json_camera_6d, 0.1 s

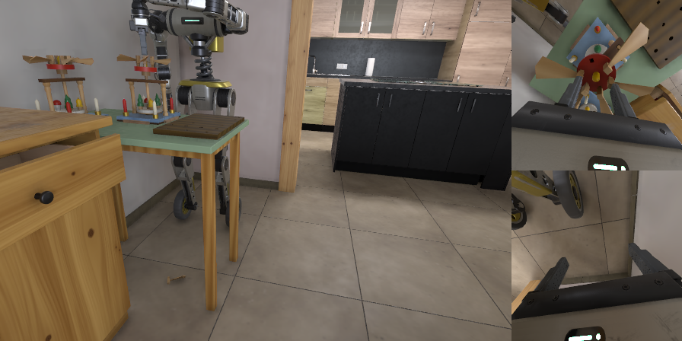R -566 -158 1926, 2 91 42, -99 -5 16, 110. L -466 -497 1163, -4 92 38, 31 38 -87, 52. Base. Camera 1032, 4 -93 -36
{"right": {"position": [-0.566, -0.158, 1.926], "rotation": [-0.161, 0.413, -0.896, -0.987, -0.045, 0.157], "gripper": 0.110}, "left": {"position": [-0.466, -0.497, 1.163], "rotation": [0.948, -0.081, 0.307, 0.314, 0.375, -0.872], "gripper": 0.052}, "base": [0.000, 0.000, 0.000]}

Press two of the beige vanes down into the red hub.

{"right": {"position": [-0.566, -0.158, 1.926], "rotation": [-0.161, 0.413, -0.896, -0.987, -0.045, 0.156], "gripper": 0.110}, "left": {"position": [-0.467, -0.494, 1.167], "rotation": [0.945, -0.081, 0.316, 0.324, 0.340, -0.883], "gripper": 0.052}, "base": [0.000, 0.000, 0.000]}
